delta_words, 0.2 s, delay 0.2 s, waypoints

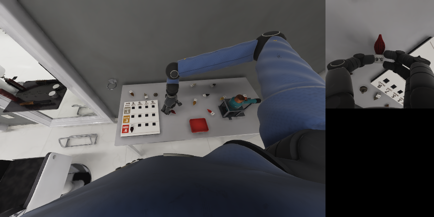R 54 764 446, -1 100 -3, -67 -3 -74, 20, tips 0 -23 158, 15 18 160, -15 19 160. Base. Head -9 59. Camera 1661, 0 86 51, 100 0 0

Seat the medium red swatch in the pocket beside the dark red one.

R left 112 near 50 tipnear 1 cw 25 close 15t500502498i500497499m500499499 B500500500 E501499
